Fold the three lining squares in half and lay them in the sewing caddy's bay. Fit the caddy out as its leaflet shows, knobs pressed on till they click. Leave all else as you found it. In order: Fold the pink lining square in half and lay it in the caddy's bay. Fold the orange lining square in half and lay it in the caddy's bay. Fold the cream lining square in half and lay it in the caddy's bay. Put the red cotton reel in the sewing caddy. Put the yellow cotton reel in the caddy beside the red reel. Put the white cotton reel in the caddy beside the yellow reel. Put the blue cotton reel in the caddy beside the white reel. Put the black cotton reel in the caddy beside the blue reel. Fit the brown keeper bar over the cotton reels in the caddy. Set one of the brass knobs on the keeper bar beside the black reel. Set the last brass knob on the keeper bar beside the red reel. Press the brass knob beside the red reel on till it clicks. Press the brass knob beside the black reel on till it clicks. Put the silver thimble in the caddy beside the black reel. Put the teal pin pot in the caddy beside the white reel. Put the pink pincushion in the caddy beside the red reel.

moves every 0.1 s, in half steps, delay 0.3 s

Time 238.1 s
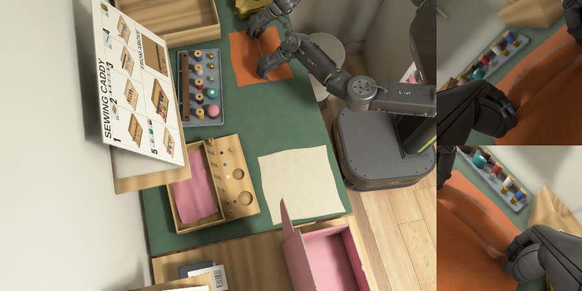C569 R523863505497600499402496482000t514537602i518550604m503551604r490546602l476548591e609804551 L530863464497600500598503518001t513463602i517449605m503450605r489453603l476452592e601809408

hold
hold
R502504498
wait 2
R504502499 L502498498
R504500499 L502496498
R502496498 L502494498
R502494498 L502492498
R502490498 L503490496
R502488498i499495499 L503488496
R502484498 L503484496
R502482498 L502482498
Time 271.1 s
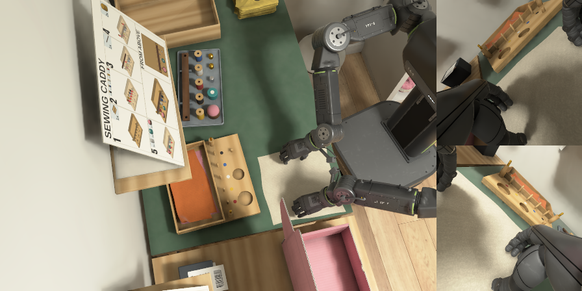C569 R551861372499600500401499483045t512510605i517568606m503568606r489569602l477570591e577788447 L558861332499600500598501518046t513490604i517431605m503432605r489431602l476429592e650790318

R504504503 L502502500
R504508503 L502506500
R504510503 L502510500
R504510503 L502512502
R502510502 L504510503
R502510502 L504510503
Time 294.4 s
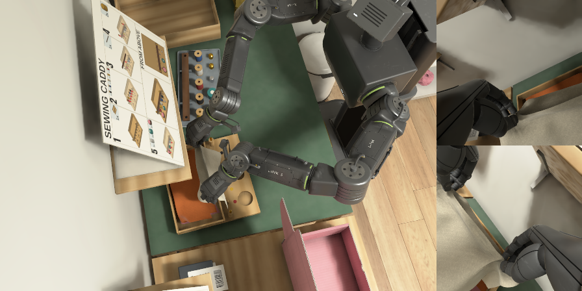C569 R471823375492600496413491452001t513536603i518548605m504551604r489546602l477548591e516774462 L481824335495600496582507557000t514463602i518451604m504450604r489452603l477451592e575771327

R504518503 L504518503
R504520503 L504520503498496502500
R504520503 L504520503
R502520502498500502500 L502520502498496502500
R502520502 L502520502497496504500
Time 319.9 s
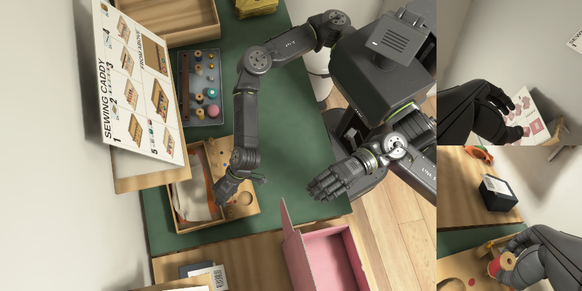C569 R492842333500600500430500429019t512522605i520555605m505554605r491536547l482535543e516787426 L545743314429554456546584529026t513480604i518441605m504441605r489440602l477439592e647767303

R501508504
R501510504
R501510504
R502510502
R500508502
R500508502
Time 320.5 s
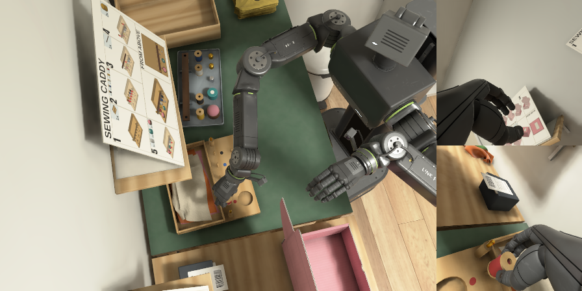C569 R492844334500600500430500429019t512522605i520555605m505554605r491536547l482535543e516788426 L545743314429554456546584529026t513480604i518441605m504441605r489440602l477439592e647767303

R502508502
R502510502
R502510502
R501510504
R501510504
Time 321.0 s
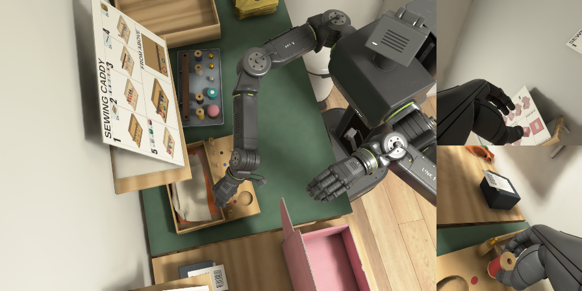C569 R492846334500600500430500429019t512522605i520555605m505554605r491536547l482535543e516790425 L545743314429554456546584529026t513480604i518441605m504441605r489440602l477439592e647767303

R501510504
R502510502
R502510502
R502510502t504523492
R500510502
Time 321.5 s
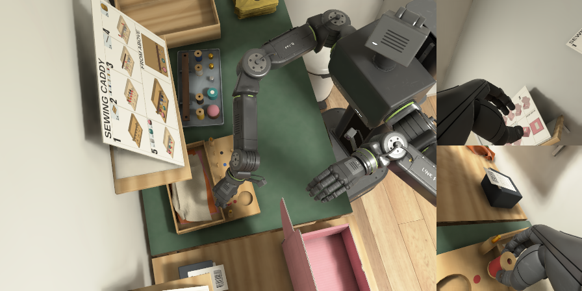C569 R492848334500600500430500429019t512522605i520555605m505554605r491536547l482535543e515791425 L545743314429554456546584529026t513480604i518441605m504441605r489440602l477439592e647767303

R500510502
R502510502
R502508502
R502508502
R502510502
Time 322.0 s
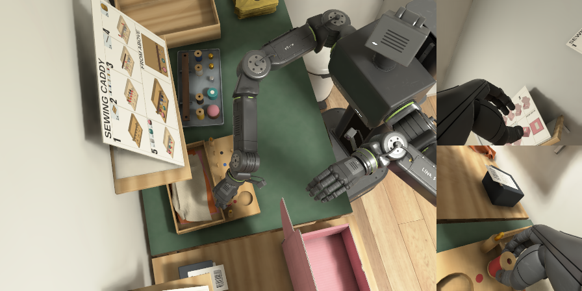C569 R492851334500600500430500429019t513522605i520555605m505554605r491536547l482535543e516792425 L545743314429554456546584529026t513480604i518441605m504441605r489440602l477439592e647767303

R502508502
hold
hold
Rt502518495i498490497m500493498
Rt500506499i499496499m500498499
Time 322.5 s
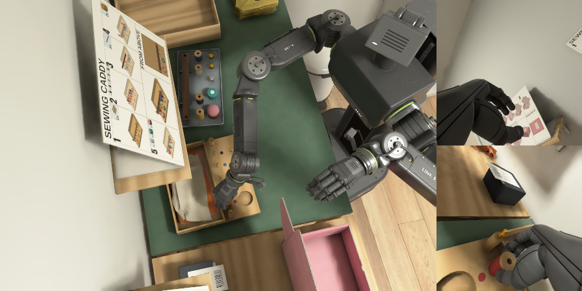C569 R492853334500600500430500429019t513522605i520555605m505554605r491536547l482535543e516793425 L545743314429554456546584529026t513480604i518441605m504441605r489440602l477439592e647767303

Rt500499500i500501500m500501500
Rt500499500i500501500m500501500
Rt500498500i500502500m500502500
Rt500498500i500502500m500502500
Rt500495500i500505500m500506500r500499501l500499501
Rt500493500i500508500m500509500r500499504l500500502
Rr500499503l500498504
Rt500497500r500499505l500499502
Rm501502500r500499504l501498503
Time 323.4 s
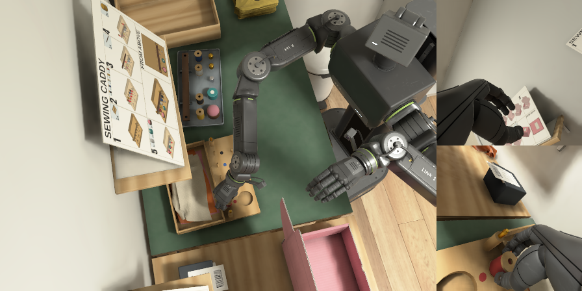C569 R492853334500600500430500429030t513517605i520560605m505559605r492535548l482535544e516793425 L545743314429554456546584529026t513480604i518441605m504441605r489440602l477439592e647767303

Rr500499504l501499503
Rr500500502
Rr500500502
Rr500500501l500500501
hold
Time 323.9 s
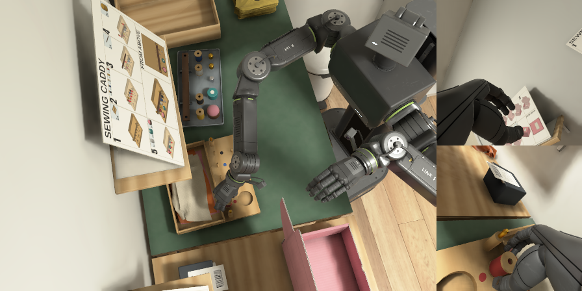C569 R492853334500600500430500429040t512513605i520565605m506565605r492534555l482532549e516793425 L545743314429554456546584529026t513480604i518441605m504441605r489440602l477439592e647767303

hold
hold
hold
R501498506
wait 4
R500488502
R500476502
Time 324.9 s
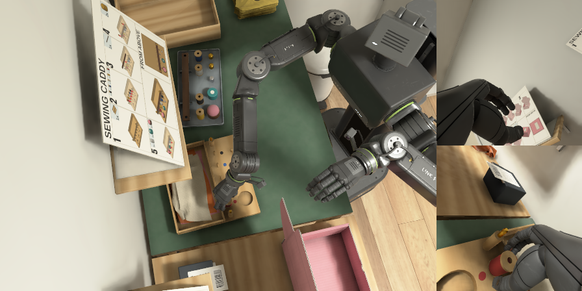C569 R492853334500600500430500429040t512513605i520565605m506566605r492534556l482532550e515793425 L545743314429554456546584529026t513480604i518441605m504441605r489440602l477439592e647767303

R500458502
R501448504500502500500
R498444520
R494446542
R486452569
R480460590
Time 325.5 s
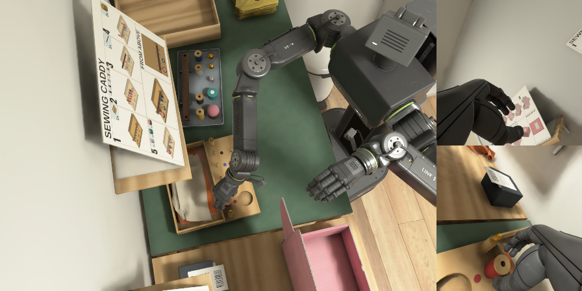C569 R492846334500600500429500429040t512513605i520565605m506566605r492534556l482532550e515789426 L545743314429554456546584529026t513480604i518441605m504441605r489440602l477439592e647767303

R478470598
R478482598
R477490595
R475494593
R475496593
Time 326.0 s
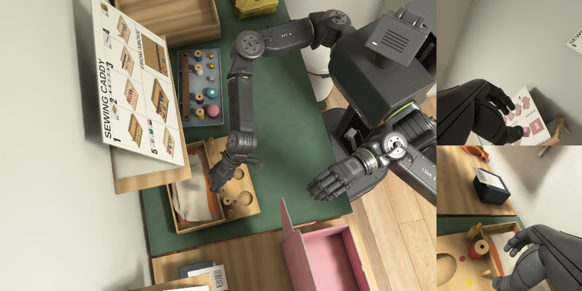C569 R489838349499600499429499430040t512513605i520565605m506566605r492534556l482532550e509783443 L545743314429554456546584529026t513480604i518441605m504441605r489440602l477439592e647767303

R475496593
R475498593
R475498593
R475498593
R475498593
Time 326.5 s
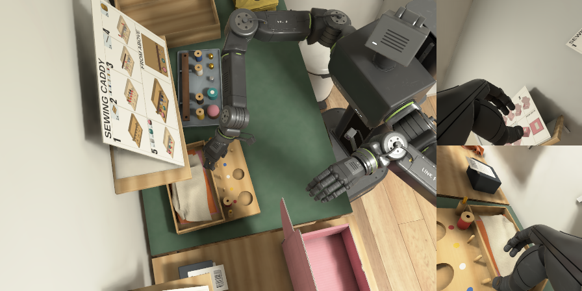C569 R484837368499600499429499430040t512513605i520565605m506566605r492534556l482532550e506782462 L545743314429554456546584529026t513480604i518441605m504441605r489440602l477439592e647767303

R475498593
R473498593e513504578
R473502594e517506579
R471506594e519508575
R468512598
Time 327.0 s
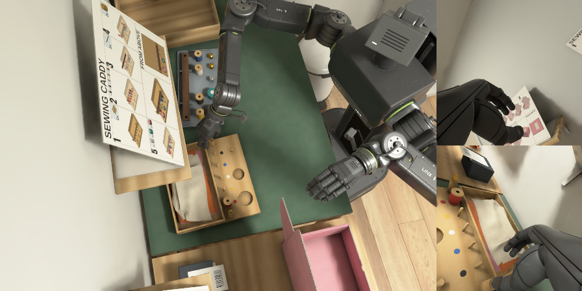C569 R478837387500600500429499429040t512513605i520565605m506566605r492534556l482532550e508784480 L545743314429554456546584529026t513480604i518441605m504441605r489440602l477439592e647767303

R468518598
R469524592
R473532582
R479544563
R484556548
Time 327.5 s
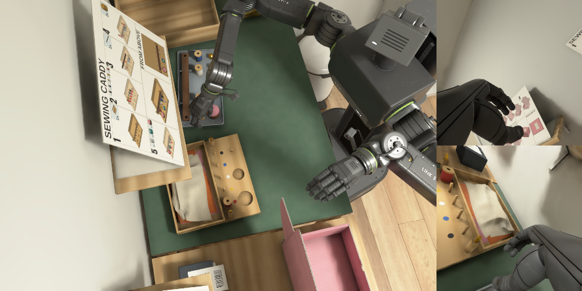C569 R472839407500600500429499429040t512513605i520565605m506566605r492534556l482532550e513787496 L545743314429554456546584529026t513480604i518441605m504441605r489440602l477439592e647767303

R492564529
R497566516
R500556508
R501542504
R502524502
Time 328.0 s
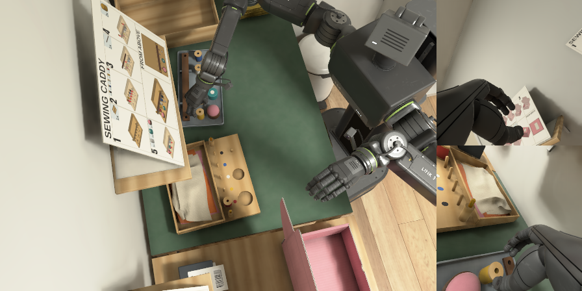C569 R468850418500600500429500429040t512513605i520565605m506566605r492534556l482532550e515792502 L545743314429554456546584529026t513480604i518441605m504441605r489440602l477439592e647767303

R502510500
hold
hold
hold
hold
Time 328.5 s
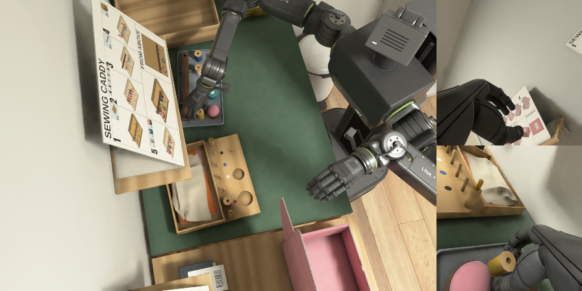C569 R468857419500600500429500429040t512513605i520565605m506566605r492534556l482532550e514794502 L545743314429554456546584529026t513480604i518441605m504441605r489440602l477439592e647767303

hold
R502498498
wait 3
Rt500504500i500497500m500497500
Rt500506500i500495500m500495500
Ri500495500
Rt500505500i500495500m500495500
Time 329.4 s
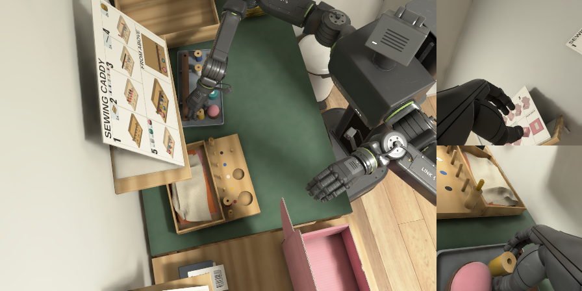C569 R468857418500600500429500429039t513513605i520565605m506565605r492534556l482532550e514794502 L545743314429554456546584529026t513480604i518441605m504441605r489440602l477439592e647767303

Rt500505500i500495500m500495500
Rt500505500i500495500m500495500
Rt500506500i500494500m500495500
Rt500502500i500499500m500499500
Rt501510497i499496498m500497498r500500499
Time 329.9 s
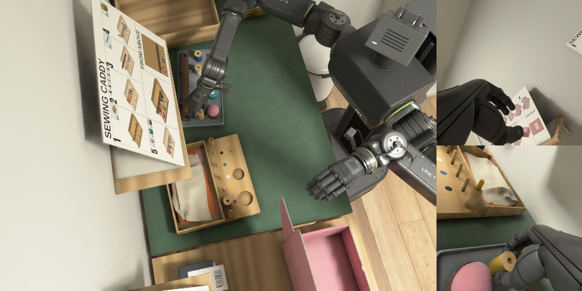C569 R468857418500600500429500429024t513521605i520557606m506557605r492534556l482532550e514794502 L545743314429554456546584529026t513480604i518441605m504441605r489440602l477439592e647767303

R502500500t502519494i498492497m499493497r500500497l500501498
Rt502524491i498488496m499489495l501500498
Rt502522492l501500498
Rm500489496r500500498l501501498
Ri498487497m500491497r500500498l501500498
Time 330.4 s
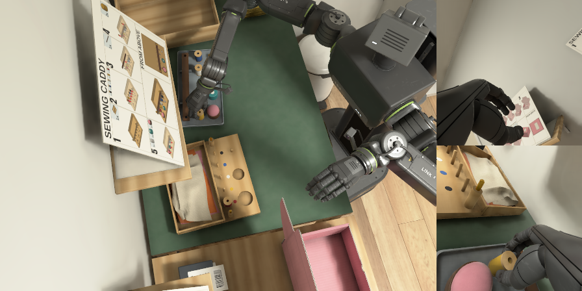C569 R468857418500600500429500430021t513523604i520557605m505556605r492534553l482533548e514794501 L545743314429554456546584529026t513480604i518441605m504441605r489440602l477439592e647767303

Rt501514496i499490498m500494498r500500498l500500498
Rr500500498l500500498
Rr500500498l500500498
Rr500500498
hold
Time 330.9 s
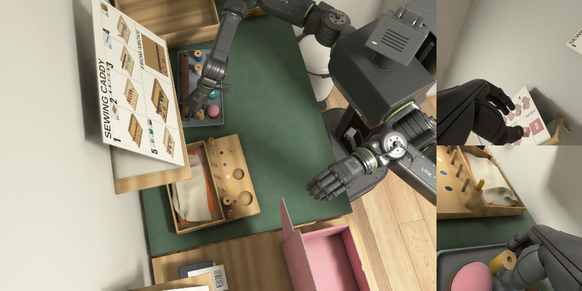C569 R468857418500600500429500429020t512523604i520557606m505555605r492534551l482533545e514794501 L545743314429554456546584529026t513480604i518441605m504441605r489440602l477439592e647767303

R502492500
R502482500
R502466500
R502448500500498500500r500501499l500501499e504478503
R505436497e502470498
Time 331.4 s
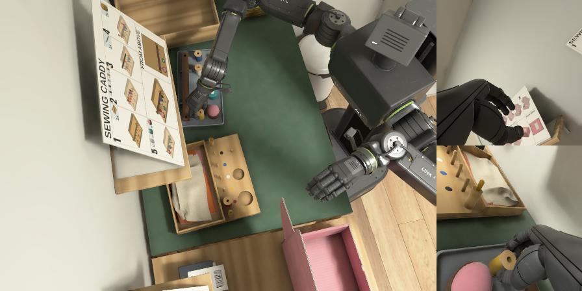C569 R468856418500600500429500430020t512523604i520556606m505555605r492533549l482533544e514794502 L545743314429554456546584529026t513480604i518441605m504441605r489440602l477439592e647767303

R507430493e502470498
R518432479e499474494
R532434462
R546442442m500494498r499501499l500501500
R556448426
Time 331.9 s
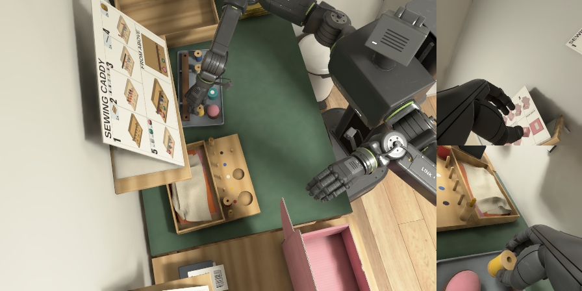C569 R469844417500600500430500429020t512523604i520556606m505555605r492534548l482534543e515789502 L545743314429554456546584529026t513480604i518441605m504441605r489440602l477439592e647767303

R555460417t502517495i498489497m500493498
R548472414t503519493i498488496m500492497r500501499
R538484412t503522493i498487496m500491497
R530492410e478480416
R525496409t502515496i498490497m499494498
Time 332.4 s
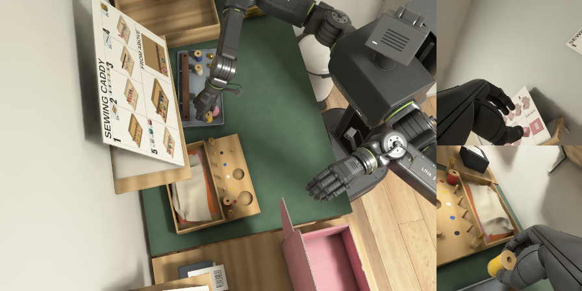C569 R479834402500600500430500429020t512523604i520556606m505555605r491535547l482535543e511784492 L545743314429554456546584529026t513480604i518441605m504441605r489440602l477439592e647767303

R521498408
R521498406
R522500402t502517495
R521502398t502519494i499489497m500493498
R521504396t502521493i499488496m500492497
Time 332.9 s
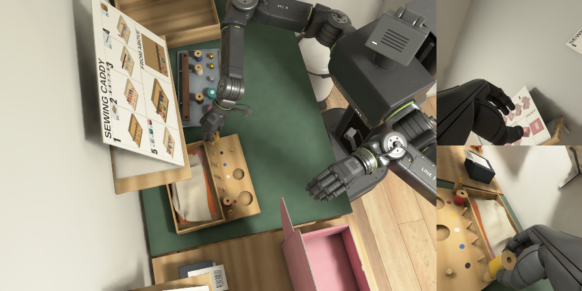C569 R483833383500600500430500429020t512523605i520556605m505555605r491536547l482535543e507780474 L545743314429554456546584529026t513480604i518441605m504441605r489440602l477439592e647767303

R521504394t502522492i498487496
R521506396i498487496
R517510404t503522492
R515512413
R512518431
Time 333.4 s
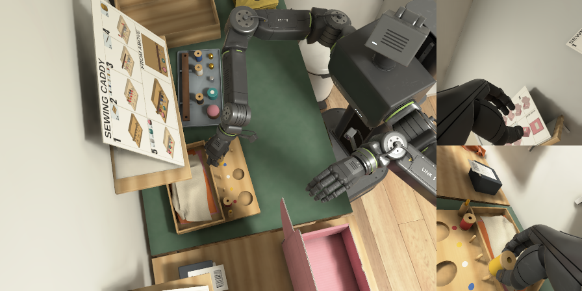C569 R487834361500600501430501429019t512523604i520556605m505555605r491536547l482535543e507781453 L545743314429554456546584529026t513480604i518441605m504441605r489440602l477439592e647767303

R508522449
R504528468
R504532482t502518494i498488496m500493497e507512475
R502528492t501514496i499490497m500495498e505508487
Re502506488
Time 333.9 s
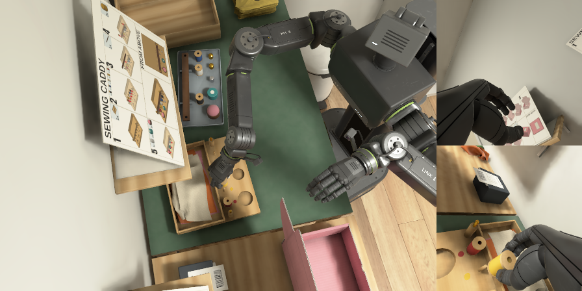C569 R490838346500600501430501429019t512524604i520556605m505555605r491536547l482535543e510784438 L545743314429554456546584529026t513480604i518441605m504441605r489440602l477439592e647767303

hold
hold
hold
hold
hold
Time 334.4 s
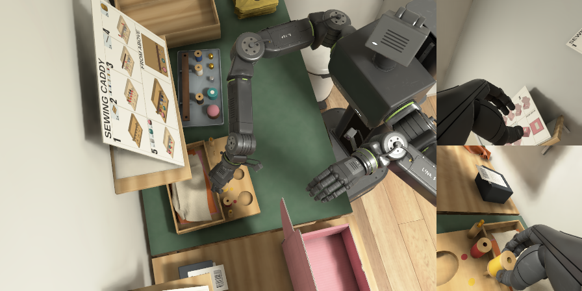C569 R490842345500600500430500429020t512523604i520556605m505555605r491536547l482535543e511785437 L545743314429554456546584529026t513480604i518441605m504441605r489440602l477439592e647767303

hold
R501498506
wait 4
R500500502
R499504504
R501506504
R501508504t502516495
R502510502
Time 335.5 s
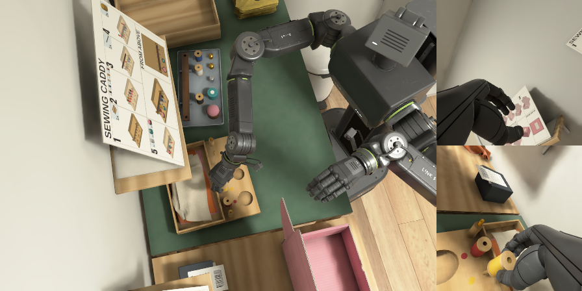C569 R489842345500600500430500429020t512523604i520556605m505555605r491536547l482535543e511785437 L545743314429554456546584529026t513480604i518441605m504441605r489440602l477439592e647767303

R502510502
R502510502
R500508502
R500508502
R502510502
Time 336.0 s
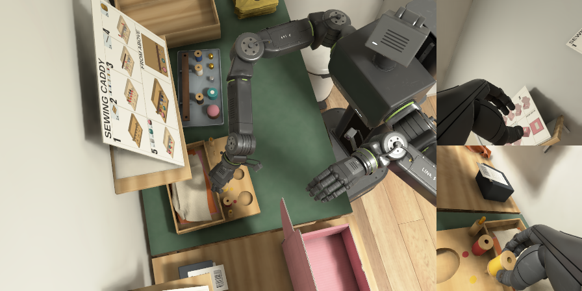C569 R490844345500600500430500429020t512523604i520556605m505555605r491536547l482535543e510786437 L545743314429554456546584529026t513480604i518441605m504441605r489440602l477439592e647767303

R502510502
R502510502
R501510504
R501510504
R501510504
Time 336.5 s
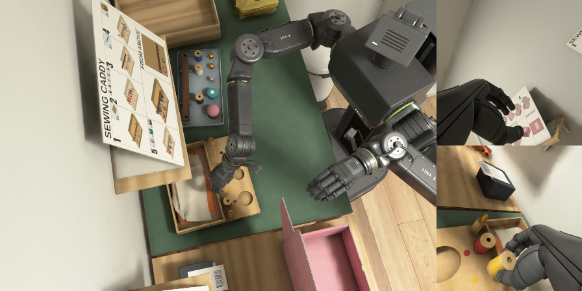C569 R489847345500600500430500429020t512523604i520556605m505555605r491536547l482535543e510788437 L545743314429554456546584529026t513480604i518441605m504441605r489440602l477439592e647767303

R500510502
R500510502
R502510502
R502510502t503515496i498490497
R502510502
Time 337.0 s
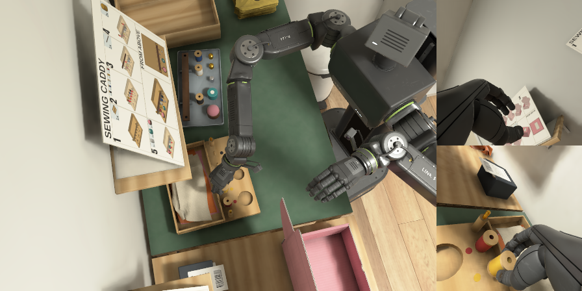C569 R489849345500600500430500429020t512523604i520556605m505555605r491536547l482535543e510789436 L545743314429554456546584529026t513480604i518441605m504441605r489440602l477439592e647767303

R502510502
R502510502
R502510502
R502510502
hold
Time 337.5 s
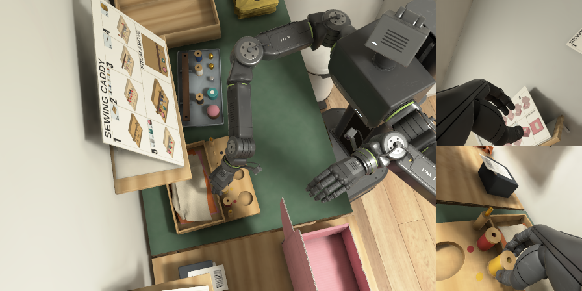C569 R489851345500600500430500429020t513523605i520556605m505555605r491536547l482535543e510790436 L545743314429554456546584529026t513480604i518441605m504441605r489440602l477439592e647767303

hold
Rt501517495i498489497
R500502502t501515496i498490497
Rt501518495i498489497m500494498
Rt502520493i499488496m500493497
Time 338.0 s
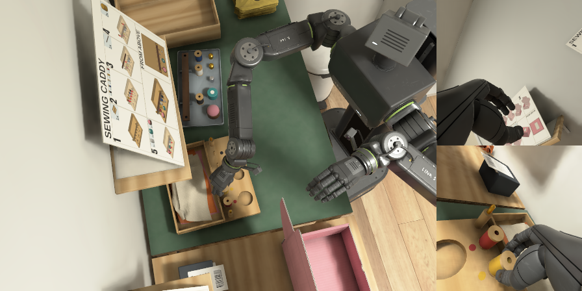C569 R490853345500600500430500429020t513523605i520556605m505555605r491536547l482535543e510791436 L545743314429554456546584529026t513480604i518441605m504441605r489440602l477439592e647767303

Rt501516495i499490497m500495498
Rt501505499i500497499m500498499
Rt500499500i500501500m500501500
Rt500499500i500502500m500502500
Rt500498500i499502500m500503500
Rt500498500i499502500m500503500
Rt500494500i500505500m500506500r500499501l500500501
Rt500493500i501507500m500508501r500498503l500499503
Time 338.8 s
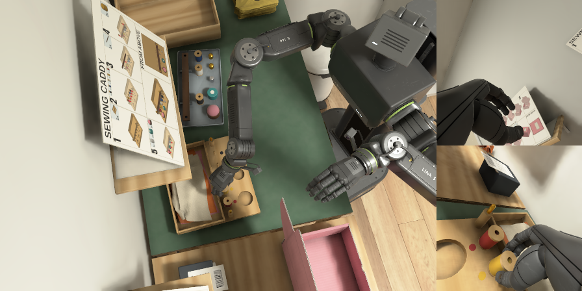C569 R489853345500600500430500429023t512521605i520558605m505556604r491536547l482535543e510791436 L545743314429554456546584529026t513480604i518441605m504441605r489440602l477439592e647767303

Rr500499505
Rm500506501r500499503l501498504
Rm501505501r500500502l500500503
Rm501505501r500500502
Rl500500501
